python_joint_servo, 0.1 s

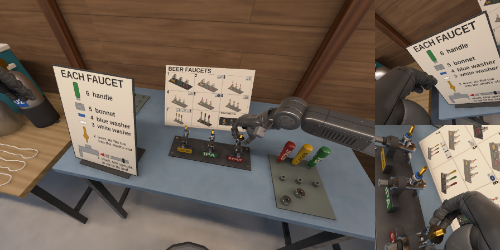R joints 65 73 -77 114 68 -48 18, 440 -290 126, -1 -1 -100, 88 47 -1, 27, tips 14 26 123, 24 68 125, 6 67 124, -11 43 56, -22 42 51. L joints 88 61 -36 127 86 -115 57, 341 269 424, 0 0 -100, -100 0 0, 96, tips 15 12 123, 21 -106 124, 4 -106 125, -13 -107 122, -28 -104 102. Torso joints 386. Base. Head -9 45. Camera 71 -14 620, 69 -11 -71, -16 -99 0
right.servo_j([1.138, 1.271, -1.341, 1.988, 1.193, -0.842, 0.306])
right.gripper.move(0.027)
right.move_thumb(0.014, 0.026, 0.123)
right.move_index(0.024, 0.068, 0.125)
right.move_middle(0.006, 0.067, 0.124)
right.move_ring(-0.011, 0.043, 0.056)
right.move_little(-0.022, 0.042, 0.051)
left.servo_j([1.537, 1.068, -0.634, 2.224, 1.507, -2.005, 0.996])
left.gripper.move(0.096)
left.move_thumb(0.015, 0.012, 0.123)
left.move_index(0.021, -0.106, 0.124)
left.move_middle(0.004, -0.106, 0.125)
left.move_ring(-0.013, -0.107, 0.122)
left.move_little(-0.028, -0.104, 0.102)
torso.move(0.386)
base.move(0.000, 0.000, 0.000)
head.move(-0.163, 0.794)

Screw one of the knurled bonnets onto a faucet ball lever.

right.servo_j([1.149, 1.248, -1.325, 1.845, 1.607, -0.846, -0.350])
right.gripper.move(0.026)
right.move_thumb(0.014, 0.027, 0.124)
right.move_index(0.024, 0.067, 0.125)
right.move_middle(0.006, 0.068, 0.124)
